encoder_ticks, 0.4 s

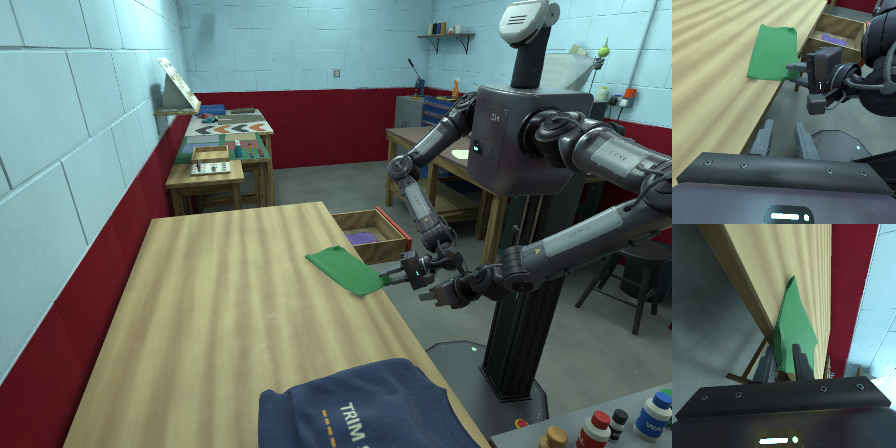R joints 51 2 -117 85 -16 -104 53, 412 31 815, 85 -29 -44, 41 -14 90, 24. L joints 53 90 -107 122 -4 13 43, 340 210 875, 36 -70 -62, -89 -45 0, 30. Torso joints 781. Base. Camera 686 994 1463, -11 -90 -42, -99 12 0
2625,2066,718,3010,1866,865,2656,24,2650,3072,831,3432,1998,2193,2533,30,781,0,0,2048

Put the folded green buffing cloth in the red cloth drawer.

2625,2066,718,3008,1865,866,2656,0,2650,3072,832,3432,1998,2193,2533,30,781,0,0,2048
